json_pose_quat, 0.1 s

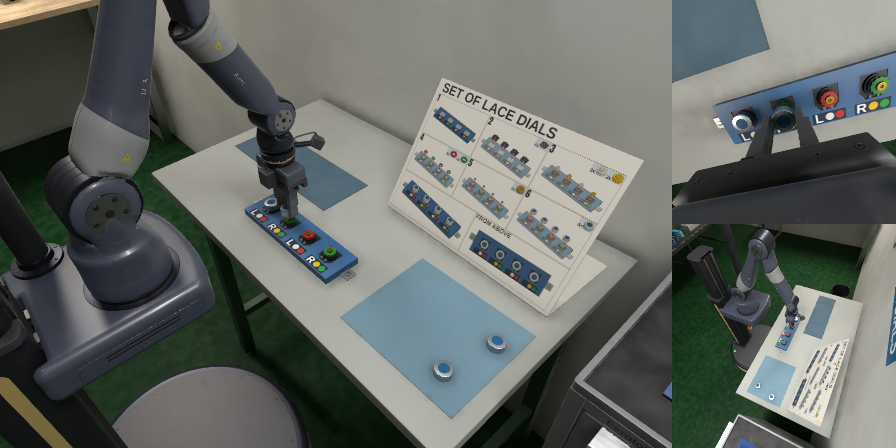R 398 17 62, 1 1 -100, 1 -100 -1, 31. Base. Camera -6 -703 710, 45 61 -65, 77 -63 -6
{"arm": {"position": [0.398, 0.017, 0.062], "rotation": [0.004, -1.000, -0.007, -0.004], "gripper": 0.031}, "base": [0.000, 0.000, 0.000]}

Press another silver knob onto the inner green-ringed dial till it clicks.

{"arm": {"position": [0.399, 0.016, 0.055], "gripper": 0.021}}
